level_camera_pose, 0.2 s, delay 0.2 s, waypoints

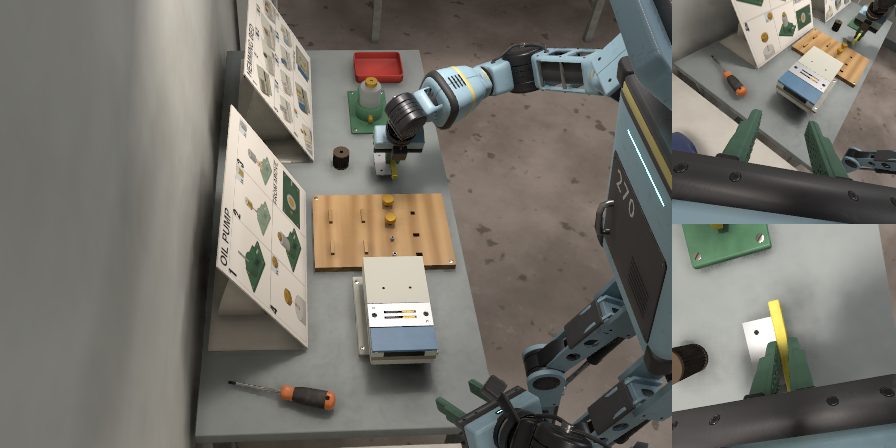R 170 1180 1260, -3 94 35, 100 1 5, 11. L 214 975 522, -41 58 71, 87 0 50, 50. Base. Camera 1193, 2 75 66, 100 -3 0
R542795565497594535600501505011 L554744381459558571587500550050 B500500500

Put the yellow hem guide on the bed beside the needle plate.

R542783550502594535599502490000 L554744380
